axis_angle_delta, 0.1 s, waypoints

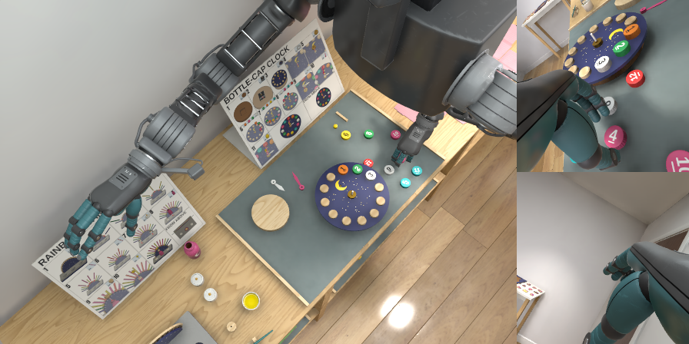R 747 -83 649, 72 16 -67, 67 6 74, 96, tips 15 -12 123, 21 106 124, 4 106 125, -13 107 122. L -52 84 48, 1 0 -100, -99 -14 -1, 46, tips 15 -16 124, 24 -77 125, 7 -77 126, -10 -40 66. Base. Camera 677 313 1439, -24 -34 -91, -71 70 -8

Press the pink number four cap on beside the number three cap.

right position: -0.1 -0.1 0.0; thumb: 0.0 0.0 0.0; index: 0.0 0.0 0.0; ring: 0.0 0.0 0.0
left position: 0.0 0.0 -0.3; rotation: -0.24 0.37 0.90 0.8; gripper: 4.3; thumb: 0.0 -0.3 0.0; index: 0.0 0.2 0.0; middle: 0.0 0.3 0.0; ring: 0.0 0.0 0.0
base: 0.0 0.0 0.0
